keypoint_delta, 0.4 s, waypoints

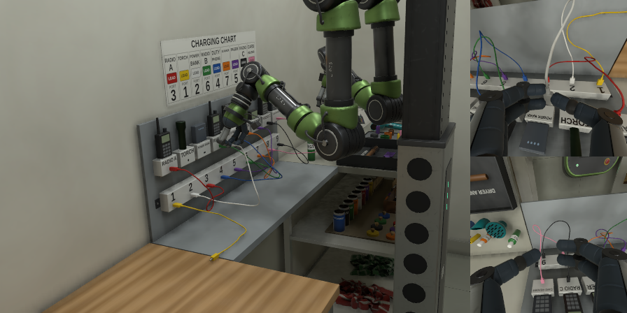R 337 364 1931, -20 97 11, -49 0 -87, 21, tips 0 -19 130, 12 19 130, -12 18 130. L -38 386 1482, -20 92 32, -63 13 -77, 5, tips 0 11 127, 12 -11 130, -12 -11 130. Base. Camera 646, -2 27 96, 100 6 0

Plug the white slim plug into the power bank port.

R500500501497501495501501503t500500500i500500500m500500500 L454547575521503503513502496t500493496i500507496m500507496 B500500500
